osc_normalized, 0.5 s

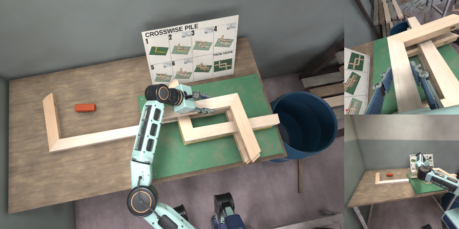R 617 -111 130, -9 -71 -70, -99 10 2, 50. Base. Camera 343 104 1061, 28 -6 -96, -26 -97 -2

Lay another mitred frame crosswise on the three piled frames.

[-0.001, 0.005, -0.071, 0.013, -0.008, -0.007, 0.42, 0.000, 0.000, 0.000]
